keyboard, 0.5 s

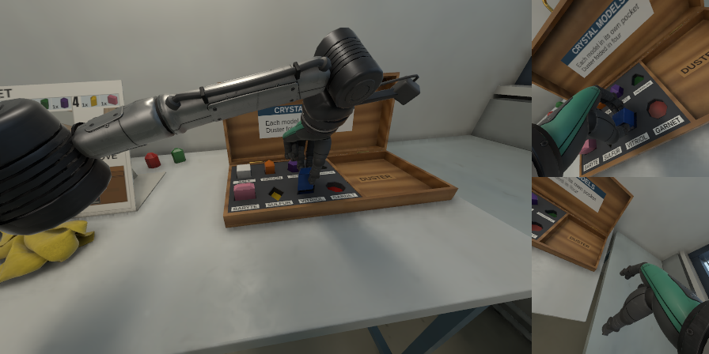R 447 77 185, 0 100 1, 9 -1 100, 96, tips 15 -12 123, 23 106 124, 6 106 125, -10 40 66, -21 39 60. L 85 196 337, -2 100 1, 13 1 -99, 21, tips 15 -29 124, 23 -65 125, 6 -65 125, -10 -42 56, -22 -42 51. Base. Head 6 5. Camera 266, -2 51 86, 100 5 0

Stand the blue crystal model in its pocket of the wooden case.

L> f10 s1 x15 ring 0 -1 0
